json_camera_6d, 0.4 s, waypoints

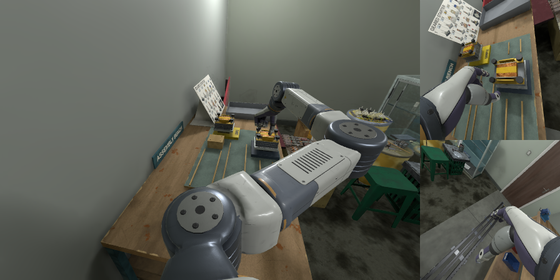R 570 249 129, 0 85 52, 99 -6 10, 96, tips 15 -12 123, 21 106 124, 4 106 125, -13 107 122, -28 104 102. L 258 -35 797, 5 91 41, 35 36 -86, 22, tips 28 -37 125, 21 -108 123, 6 -41 68, -10 -38 61, -22 -38 55. Base. Head 83 31. Camera 553, 0 -85 -52
{"right": {"position": [0.570, 0.249, 0.129], "rotation": [-0.121, -0.518, 0.847, 0.993, -0.063, 0.104], "gripper": 0.096, "thumb": [0.015, -0.012, 0.123], "index": [0.021, 0.106, 0.124], "middle": [0.004, 0.106, 0.125], "ring": [-0.013, 0.107, 0.122], "little": [-0.028, 0.104, 0.102]}, "left": {"position": [0.258, -0.035, 0.797], "rotation": [0.934, -0.186, 0.306, 0.355, 0.365, -0.861], "gripper": 0.022, "thumb": [0.028, -0.037, 0.125], "index": [0.021, -0.108, 0.123], "middle": [0.006, -0.041, 0.068], "ring": [-0.010, -0.038, 0.061], "little": [-0.022, -0.038, 0.055]}, "base": [0.000, 0.000, 0.000], "head": [1.450, 0.549]}

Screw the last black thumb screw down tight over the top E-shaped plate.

{"right": {"position": [0.570, 0.249, 0.129], "rotation": [-0.121, -0.518, 0.847, 0.993, -0.063, 0.104], "gripper": 0.096, "thumb": [0.015, -0.012, 0.123], "index": [0.021, 0.106, 0.124], "middle": [0.004, 0.106, 0.125], "ring": [-0.013, 0.107, 0.122], "little": [-0.028, 0.104, 0.102]}, "left": {"position": [0.258, -0.035, 0.797], "rotation": [0.934, -0.186, 0.306, 0.355, 0.365, -0.861], "gripper": 0.071, "thumb": [0.015, 0.012, 0.123], "index": [0.015, -0.106, 0.124], "middle": [0.006, -0.044, 0.074], "ring": [-0.010, -0.039, 0.064], "little": [-0.021, -0.039, 0.059]}, "base": [0.000, 0.000, 0.000], "head": [1.449, 0.549]}
